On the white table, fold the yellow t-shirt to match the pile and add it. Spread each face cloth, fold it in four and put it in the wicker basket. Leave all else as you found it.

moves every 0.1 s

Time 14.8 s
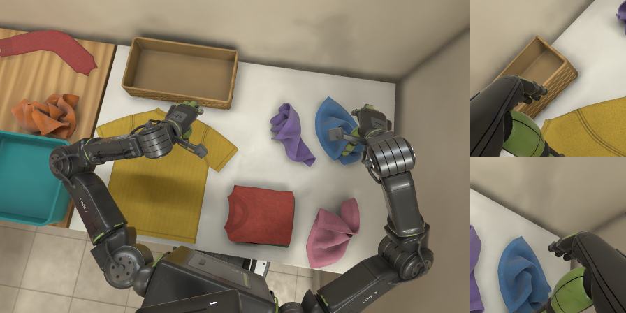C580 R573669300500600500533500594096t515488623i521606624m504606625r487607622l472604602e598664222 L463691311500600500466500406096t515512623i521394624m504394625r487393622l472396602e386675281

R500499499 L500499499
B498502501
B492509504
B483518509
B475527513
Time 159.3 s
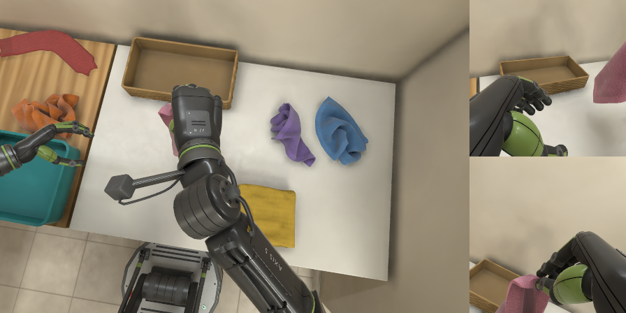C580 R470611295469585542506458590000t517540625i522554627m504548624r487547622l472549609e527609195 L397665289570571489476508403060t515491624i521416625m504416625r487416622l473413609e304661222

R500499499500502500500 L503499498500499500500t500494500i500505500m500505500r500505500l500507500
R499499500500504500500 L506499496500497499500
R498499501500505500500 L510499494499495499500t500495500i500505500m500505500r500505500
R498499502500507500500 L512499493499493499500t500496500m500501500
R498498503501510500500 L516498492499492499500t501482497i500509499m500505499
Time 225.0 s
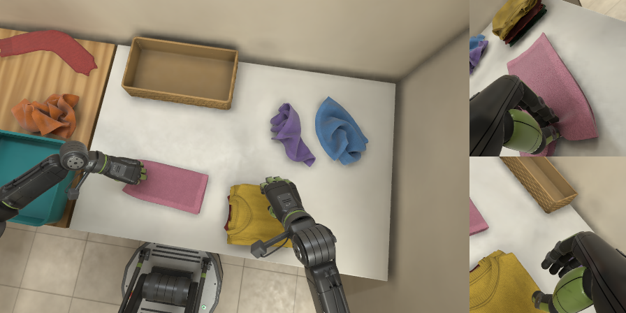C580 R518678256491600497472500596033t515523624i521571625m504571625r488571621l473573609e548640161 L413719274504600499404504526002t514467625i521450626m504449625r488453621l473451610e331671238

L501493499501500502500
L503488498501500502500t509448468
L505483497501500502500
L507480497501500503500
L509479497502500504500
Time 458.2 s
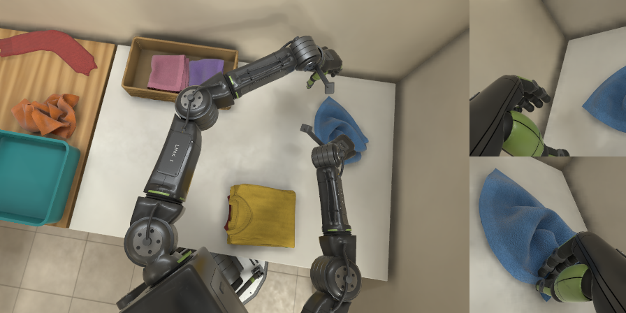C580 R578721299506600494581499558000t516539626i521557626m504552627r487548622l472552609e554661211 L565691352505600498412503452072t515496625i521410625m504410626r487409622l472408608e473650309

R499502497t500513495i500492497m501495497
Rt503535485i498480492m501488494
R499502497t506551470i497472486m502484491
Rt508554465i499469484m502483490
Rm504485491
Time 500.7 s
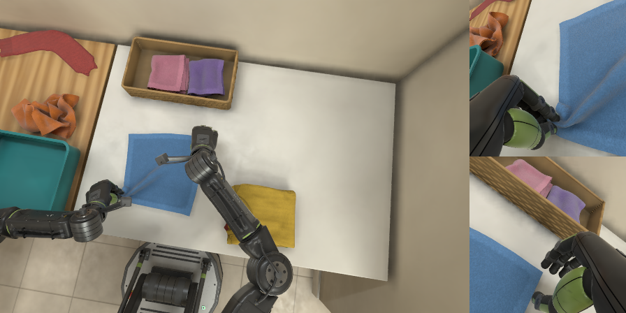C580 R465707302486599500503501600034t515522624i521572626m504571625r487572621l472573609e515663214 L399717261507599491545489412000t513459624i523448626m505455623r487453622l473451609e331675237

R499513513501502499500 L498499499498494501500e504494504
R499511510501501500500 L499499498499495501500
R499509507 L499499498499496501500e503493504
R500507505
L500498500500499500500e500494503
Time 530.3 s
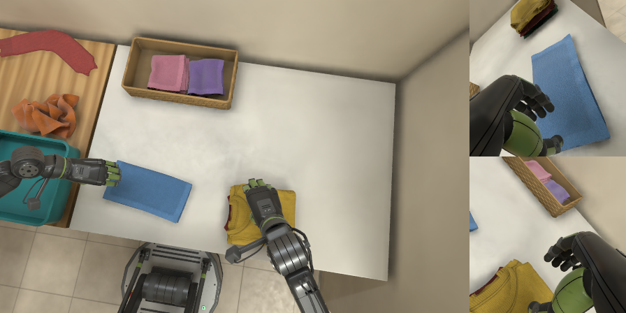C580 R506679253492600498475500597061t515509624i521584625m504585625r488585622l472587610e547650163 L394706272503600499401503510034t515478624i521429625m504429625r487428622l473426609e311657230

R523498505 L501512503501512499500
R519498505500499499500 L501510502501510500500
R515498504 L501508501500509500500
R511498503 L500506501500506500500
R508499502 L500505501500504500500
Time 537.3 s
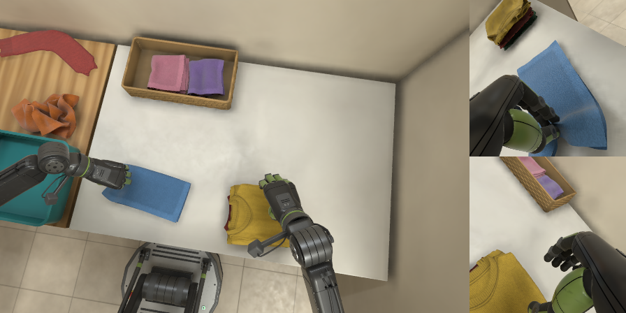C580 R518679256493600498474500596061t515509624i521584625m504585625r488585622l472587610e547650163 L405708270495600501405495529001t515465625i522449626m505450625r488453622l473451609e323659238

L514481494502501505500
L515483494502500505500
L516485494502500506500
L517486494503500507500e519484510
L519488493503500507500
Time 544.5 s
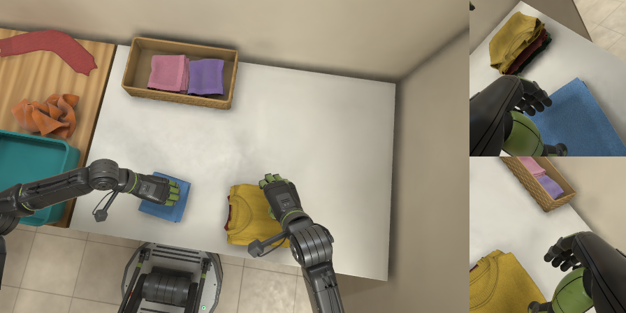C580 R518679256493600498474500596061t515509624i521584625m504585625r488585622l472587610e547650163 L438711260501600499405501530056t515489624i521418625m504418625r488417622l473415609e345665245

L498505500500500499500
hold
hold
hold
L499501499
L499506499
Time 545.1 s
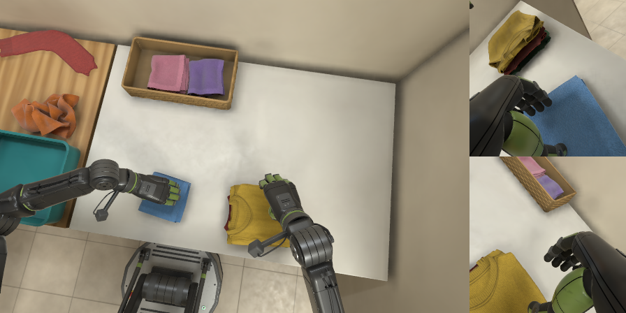C580 R518679256493600498474500596061t515509624i521584625m504585625r488585622l472587610e547650163 L438712260502600499405502530056t515489624i521418625m504418625r488417622l473415609e344666244

L498510499
L499510499
L499510499
L499511499
L498509499
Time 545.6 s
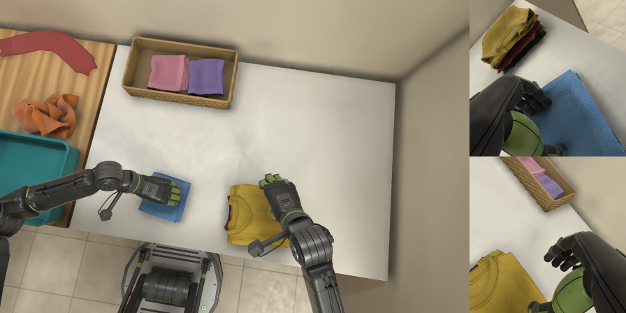C580 R518679256493600498474500596061t515509624i521584625m504585625r488585622l472587610e547650163 L438718260502600499405502530056t515489624i521418625m504418625r488417622l473415609e345669243

L498506499
L498504499t499500500
L498503499
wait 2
Lr499500500
Lt499499501
L498502500i501499501
Lr500500499
L499503499
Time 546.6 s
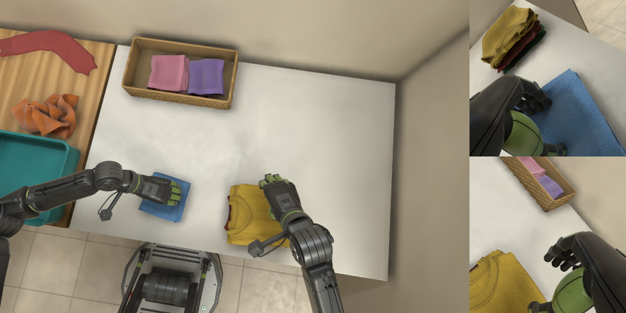C580 R518679256493600498474500596061t515509624i521584625m504585625r488585622l472587610e547650164 L437718260502600499405502530055t515488625i521418626m504418625r487417621l473415609e345669243

hold
Lt499500500i500499500
Lt500496499i500504499m500505500r500505501l500504500
hold
Li500505500m500505500r500505500l500504500
L498502499t500495500i500505500m500505500r500505500l500504500
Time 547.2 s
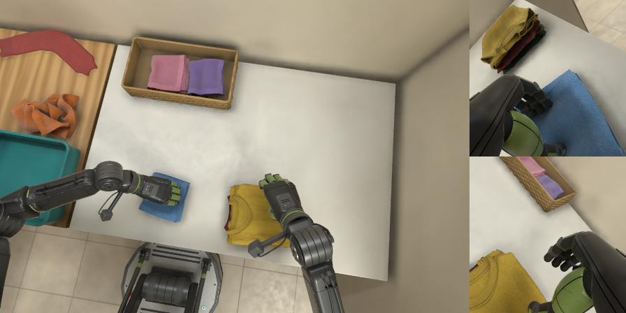C580 R518679256493600498474500596061t515509624i521584625m504585625r488585622l472587610e547650163 L438718260502600500405502530050t515487624i521422625m504422625r487422621l473420609e345670243

Li500505500m500505500r500505500
Lt500495500i500505500m500505500r500505500l500504500
L498503499t500495500i500505500m500505500r500505500l500504500
Lt500495500i500505500m500505500r500505500
Lt500495500i500506500m500505500r500505500l500504500
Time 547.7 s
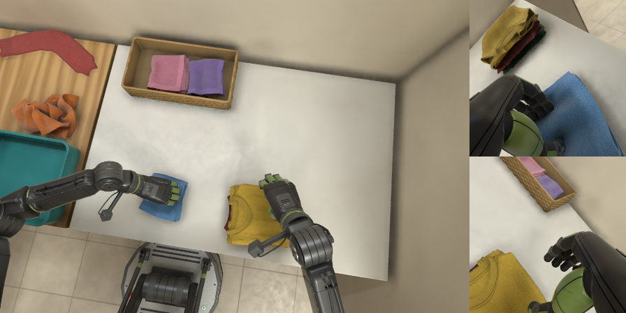C580 R518679256493600498474500596061t515509624i521584625m504585625r488585622l472587610e547650163 L438718260502600500405502530041t515484624i521427626m504428625r487429622l473425609e345670243

Lt500495500i500506500m500505500r500505500l500504500
Lt500494500i500506500m500505500r500505500l499504500
Lt500494500i500506500m500505500r500505500l499505500
Lt500494500i500507500m500505500r500505500l500505500
Lt500493500i500507500m500505500r500506500l500506500
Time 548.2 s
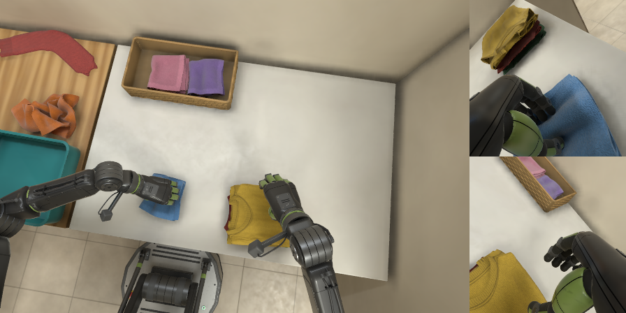C580 R518679256493600498474500596061t515509624i521584625m504585625r488585622l472587610e547650163 L438718260502600500405502530031t515480625i521434626m504435625r487436622l472432609e345670243

Lt500493499i500508499m500505500r500506500l500506500
Lt500495499i500509499m500505500r500506500l500506500
Lt500497499i500509499m500505500r500506500l500506500
Li500508499m500506500r500506499l500506500
L497503500i500502499m500506500r500507499l500506500
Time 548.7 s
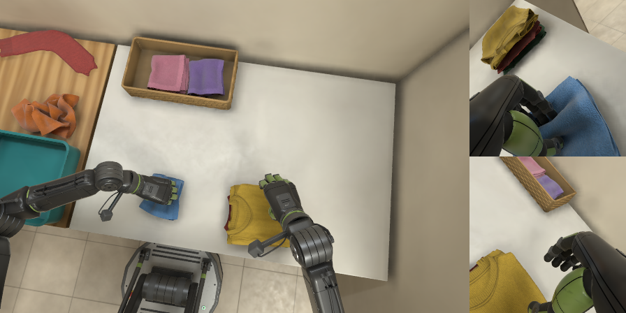C580 R518679256493600498474500596061t515509624i521584625m504585625r488585622l472587610e547650164 L438718260502600500405502530023t514480625i521441626m504442626r487445622l472443610e345670243

L497503500m500506499r501506499l500506500
Lm500507499r501506500l500506500
Lt501488498i499507498m500504498r500502500l500502500
Lt503469491i499517494m500508495
Lt506452479i498526488m501513492r500501499
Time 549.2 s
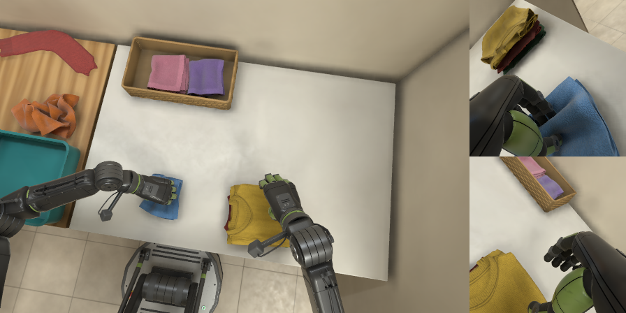C580 R518679256493600498474500596061t515509624i521584625m504585625r488585622l472587610e547650164 L438718260502600499405502530016t515476624i521444625m504446625r487449622l472448610e345670243

Lt507450474i498527486m501515492l500501500
L498502499i497527486m501515493r501503499l500502500
Lt508454475m500516493r501504499l500503500
Lt508453475i497529486m500517492r502508496
L498503499t508452474i496530486m500518492
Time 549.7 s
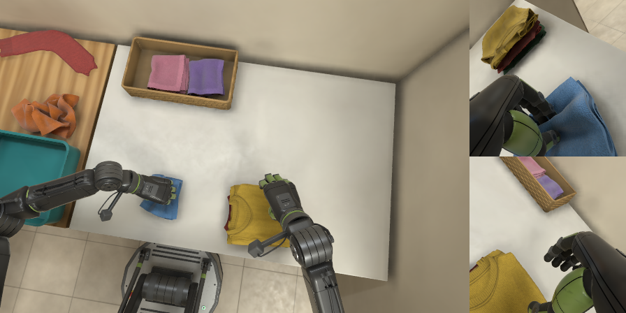C580 R518679256493600498474500596061t515509624i521584625m504585625r488585622l472587610e547650163 L438718260502600500405502530010t514471623i522445626m505447626r488450622l472451610e345669243

Lt508451473i496531485m501519491
Lt509450472i497531484m502519491
Lt509448471i496531483m502519490
Li496531483m502519490r500504498
Lt509447471i496531483r500504498
Li496532482
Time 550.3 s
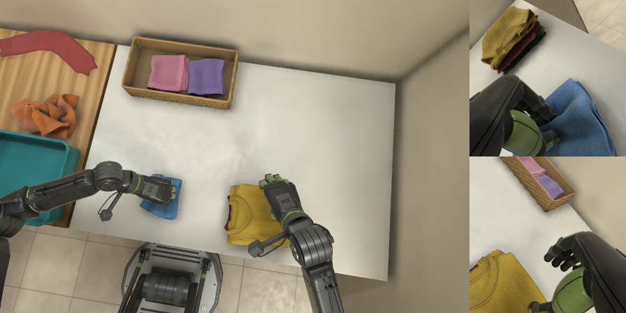C580 R518679256493600498474500596061t515509624i521584625m504585625r488585622l472587610e547650164 L438718260502600499405502530009t513472624i522448626m504449627r488452621l472451610e345670243

L498503500t509446470r501505498
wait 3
L498502500
hold
hold
L498497500
L497490500
L498486500
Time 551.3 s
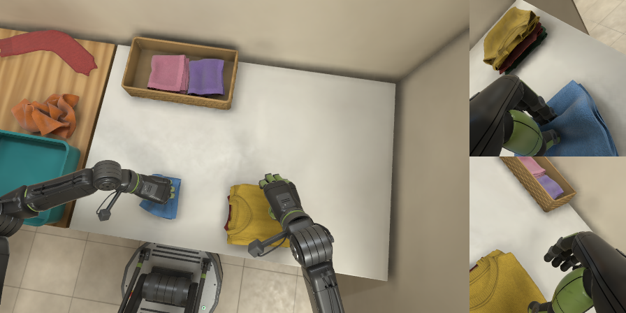C580 R518679256493600498474500596061t515509624i521584625m504585625r488585622l472587610e547650164 L437716260502600499405502530009t513472625i522448626m504449627r488452621l472451610e344669243

L499484499
L499483498
L499484499
L499484500
L499484500
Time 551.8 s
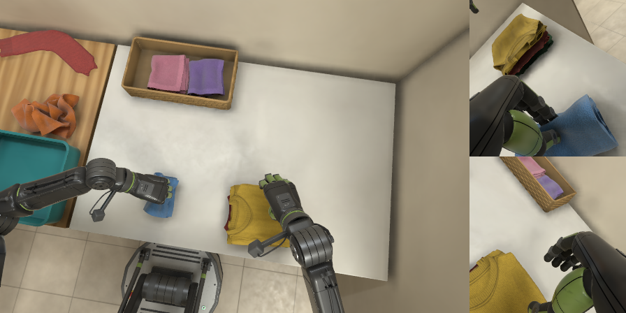C580 R518679256493600498474500596061t515509624i521584625m504585625r488585622l472587610e547650163 L437707260502600499405502530009t513472625i522448626m504449627r488452621l472451610e344665244

L499484499
L499485499
L499490499
hold
hold
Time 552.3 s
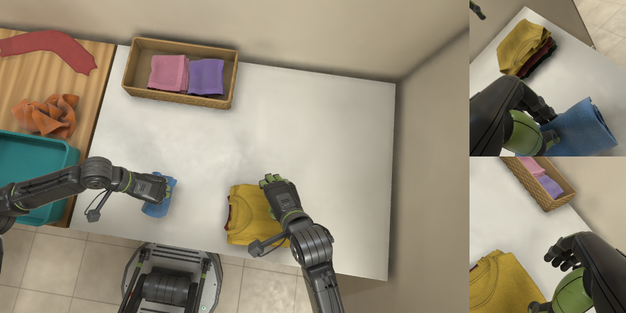C580 R518679256493600498474500596061t515509624i521584625m504585625r488585622l472587610e547650163 L437703260502600499405502530009t513472625i522448626m504449627r488452621l472451610e344663245

L499499500
hold
hold
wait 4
L499495499
L499490500
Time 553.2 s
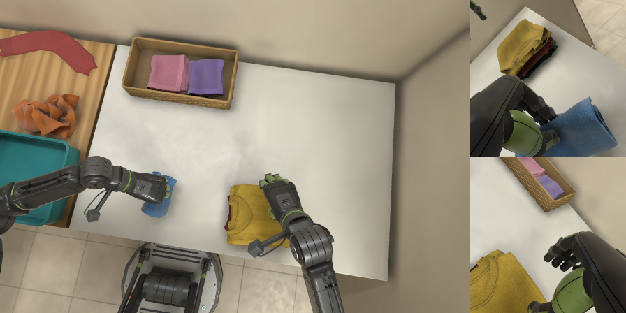C580 R518679256493600498474500596061t515509624i521584625m504585625r488585622l472587610e547650163 L437702260502600499405502530009t513472625i522448626m504449627r488452621l472451610e344662245

L499485501501499501500
L499481503
L500478505500498501500e504485504
L500476507500498501500e505484504
L500477509500498501500e505486503
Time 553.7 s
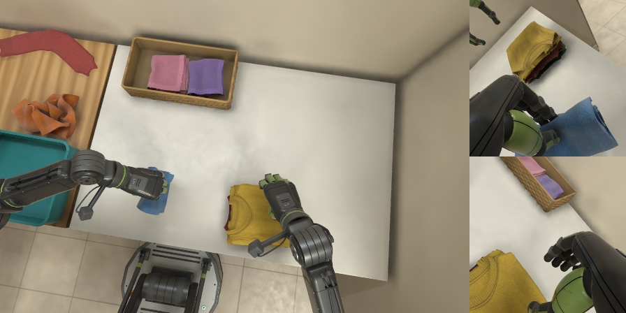C580 R518679256493600498474500596061t515509624i521584625m504585625r488585622l472587610e547650163 L438691263500600500404500527009t513472625i522448626m504449627r488452621l472451610e345656247

L500479511500497500500
L500482515500497500500
L500483519500497500500
L501484522501497500500
L501485524501496500500
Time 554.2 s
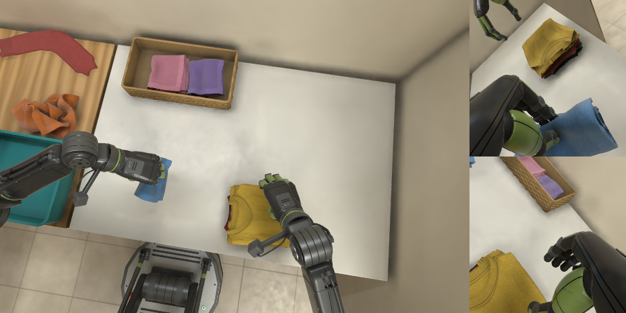C580 R518679256493600498474500596061t515509624i521584625m504585625r488585622l472587610e547650163 L438682273500600500402500522009t513472625i522448626m504449627r488452621l472451610e350651248

L501486526500496500500
L501488527500496500500
L500491526501496500500
L500492525501496500500
L501493525501496500500
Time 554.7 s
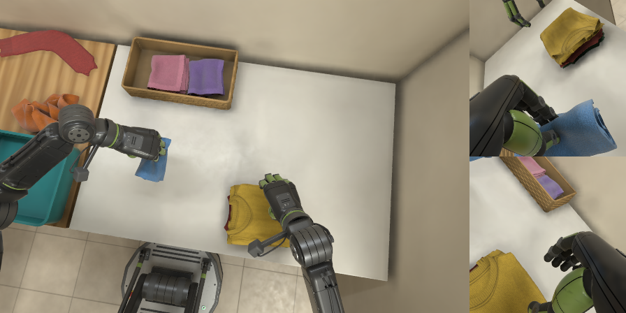C580 R518679256493600498474500596061t515509624i521584625m504585625r488585622l472587610e547650163 L439677287500600500401500515009t512472625i522448626m504449627r488452621l472451610e357647249

L501494525500496500500
L501495525500496500500
L501495524501496501500
L501496521501496501500
L500497518501496500500
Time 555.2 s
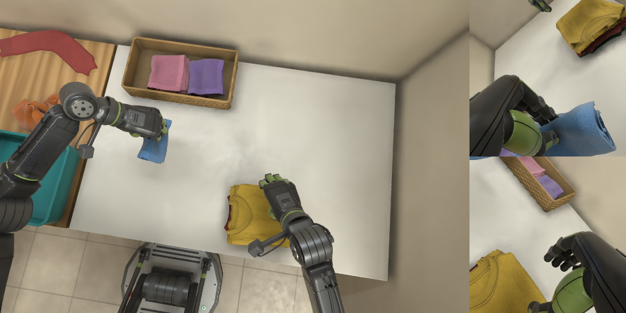C580 R518679256493600498474500596061t515509624i521584625m504585625r488585622l472587610e547650163 L440675300500600500400500508009t512472625i522448626m504449627r488452621l472451610e370642248

L499498514
L499499509501498500500
L500499504
hold
hold
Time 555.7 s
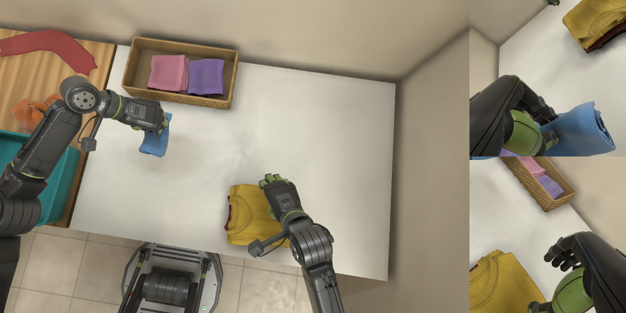C580 R518679256493600498474500596061t515509624i521584625m504585625r488585622l472587610e547650163 L441675304500600500400500506009t512472624i522449626m504449627r488452621l472451610e376640247

hold
hold
hold
L498498498
L497498497
hold
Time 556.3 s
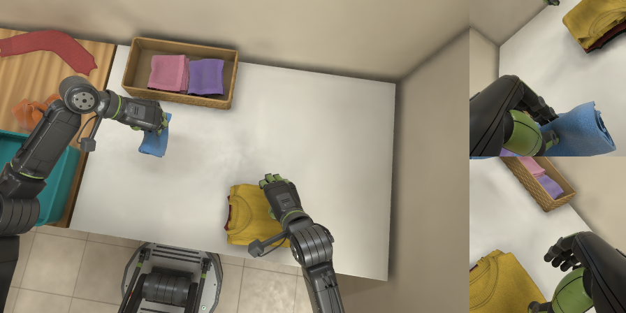C580 R518679256493600498474500596061t515509624i521584625m504585625r488585622l472587610e547650163 L441675304500600500400500506009t512472624i522449626m504449627r488452621l472451610e375641248

hold
L499499499
hold
hold
L498498498
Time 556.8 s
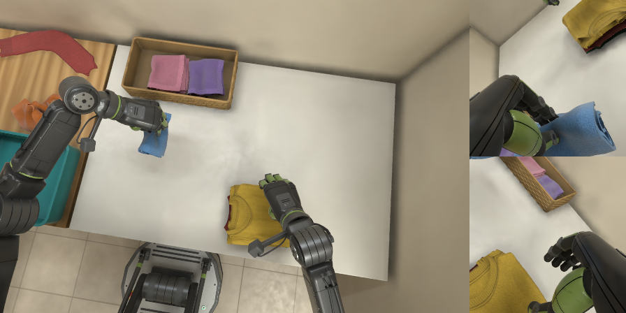C580 R518679256493600498474500596061t515509624i521584625m504585625r488585622l472587610e547650163 L440675304500600500400500506009t512472624i522449626m504449627r488452621l472451610e375641248

L496499498 B501500498
L495499498500499500500 B501500497
L494499498 B502500496
L492499498499498500500e491499501 B503500495
L490499497e487499501 B503499493
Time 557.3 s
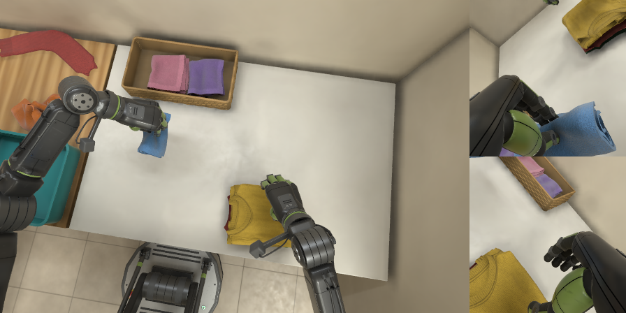C580 R519678256493600498475500597061t515509624i521584625m504585625r488585622l472587610e547650163 L440675303500600500400500506009t512472624i522449626m504449627r488452621l472451610e372641250

L489499497500498500500 B503499492
L488499496 B504500491
L486499496500498500500 B505500489
L484499497500497500500 B505499488
L484499496500497500500 B506499488
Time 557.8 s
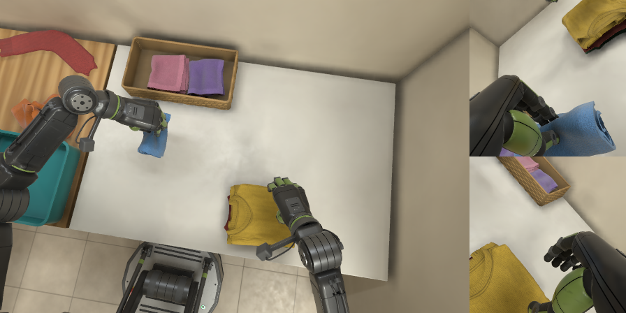C580 R523679254493600498478500598061t515509624i521584625m504585625r488585622l472587610e548650160 L440675303500600500400500506009t512472624i522449626m504449627r488452621l472451610e366643254

L484498495500497500500 B506499487
L482498495500497500500 B507499485
L480499495500497500500 B507499484
L479499495500496500500 B508500483
L477499495500496500500 B508499482
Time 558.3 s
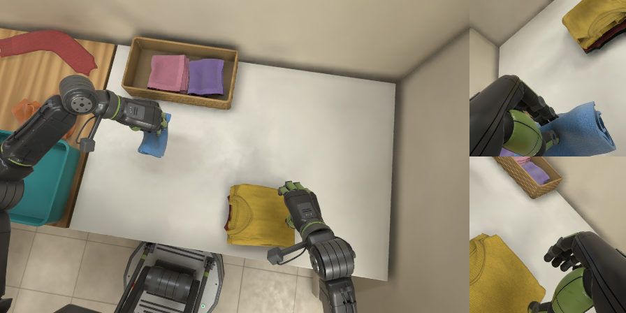C580 R530679251493600499484500599061t515509624i521584625m504585625r488585622l472587610e550650156 L440675303500600500400500506009t512472624i522449626m504449627r488452621l472451610e361645261

L476499495500496500500 B508499482
L476499494499496500500e474500497 B508499481
L476498493499496500500 B509499480
L474498494500496500500 B510499479
L473500494500495500500 B510499478
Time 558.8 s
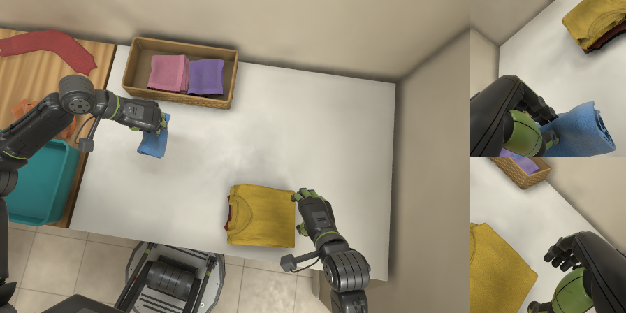C580 R539678247492600499491500600061t515509624i521584625m504585625r488585622l472587610e551650150 L440675303500600500400500506009t512472624i522449626m504449627r488452621l472451610e355646268

L473499494500495500500 B510499478
L472499494500495500500 B510498477
L471498493500495500500 B510498477
L471498493500495500500 B511499476
L471499493500495500500 B511499476
